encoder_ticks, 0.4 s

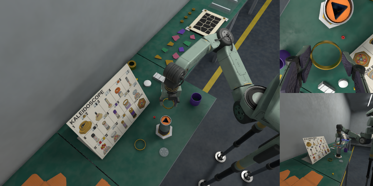R joints 40 107 -68 122 -65 99 135, 561 156 175, 1 0 -100, 75 66 0, 58. Torso joints 618. Base. Camera 346 628 1088, 34 -40 -85, -79 -61 -3
2504,3263,1270,3433,1314,3170,3588,58,618,0,0,2048

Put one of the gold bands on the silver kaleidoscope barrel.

2370,3318,1258,3408,1352,3138,3701,54,618,0,0,2048
